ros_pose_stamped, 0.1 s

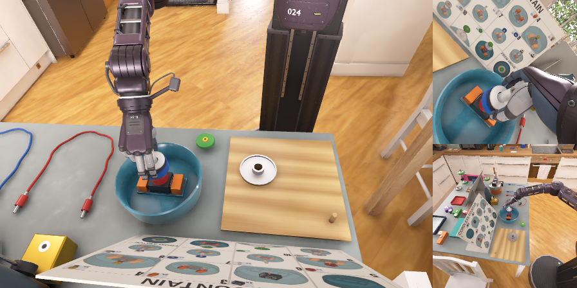R 648 -238 977, 0 -1 -100, 94 35 0, 57, tips 13 2 105, 20 72 106, 5 72 105, -8 35 48, -18 34 44. Base. Camera 922 28 1433, -60 -25 -76, -32 95 -6
pose: {position: {x: 0.6477, y: -0.2376, z: 0.9768}, orientation: {x: 0.571, y: 0.821, z: -0.004, w: 0.005}}
gripper: {position: 0.0572}
thumb: {thumb_x: 0.0127, thumb_y: 0.0022, thumb_z: 0.1046}
index: {index_x: 0.0201, index_y: 0.0722, index_z: 0.1058}
middle: {middle_x: 0.0052, middle_y: 0.0718, middle_z: 0.1052}
ring: {ring_x: -0.0085, ring_y: 0.0355, ring_z: 0.0485}
little: {little_x: -0.0180, little_y: 0.0343, little_z: 0.0439}
base: {forward: 0.0000, left: 0.0000, turn_left: 0.000}

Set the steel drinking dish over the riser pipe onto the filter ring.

pose: {position: {x: 0.6472, y: -0.2375, z: 0.9794}, orientation: {x: 0.571, y: 0.821, z: -0.004, w: 0.005}}
gripper: {position: 0.0576}
thumb: {thumb_x: 0.0127, thumb_y: 0.0036, thumb_z: 0.1045}
index: {index_x: 0.0200, index_y: 0.0740, index_z: 0.1058}
middle: {middle_x: 0.0051, middle_y: 0.0749, middle_z: 0.1051}
ring: {ring_x: -0.0085, ring_y: 0.0344, ring_z: 0.0529}
little: {little_x: -0.0181, little_y: 0.0333, little_z: 0.0464}
base: {forward: -0.0001, left: -0.0001, turn_left: 0.000}
